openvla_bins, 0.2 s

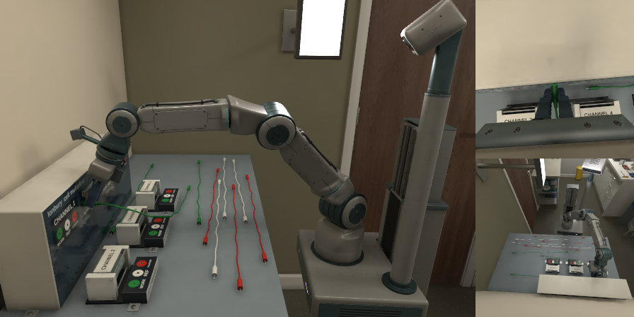R -357 103 823, -45 85 28, -3 -33 94, 10. Base. Camera 530, 2 -95 -32

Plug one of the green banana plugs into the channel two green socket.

128 128 128 128 128 128 59 128 128 128
